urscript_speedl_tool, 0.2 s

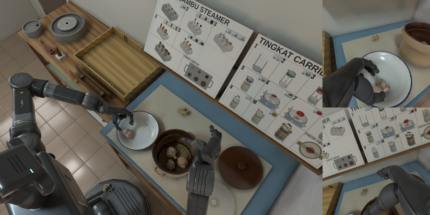R 107 758 305, -36 61 70, 92 9 39, 96, tips 15 -12 123, 21 106 124, 4 106 125, -13 107 122, -28 104 102. L -226 1043 474, 24 81 -53, -80 -14 -59, 52, tips 15 -13 124, 24 -80 125, 6 -80 126, -10 -40 66, -21 -39 60. Base. Camera 1140, -3 87 48, 100 4 0

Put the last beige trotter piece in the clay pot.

speedl(in_tool([0.000, 0.000, 0.000, 0.00, 0.00, 0.00]), a=5) # right
rq_move(0) # right
set_thumb([0.000, 0.000, 0.000]) # right
set_index([0.000, 0.000, 0.000]) # right
set_middle([0.000, 0.000, 0.000]) # right
set_ring([0.000, 0.000, 0.000]) # right
set_little([0.000, 0.000, 0.000]) # right
speedl(in_tool([-0.017, -0.004, 0.050, 0.00, 0.00, 0.00]), a=5) # left
rq_move(117) # left
set_thumb([0.000, 0.000, 0.000]) # left
set_index([0.000, 0.000, 0.000]) # left
set_middle([0.000, 0.000, 0.000]) # left
set_ring([0.000, 0.000, 0.000]) # left
set_little([0.000, 0.000, 0.000]) # left
set_base([0.000, 0.000, 0.00])
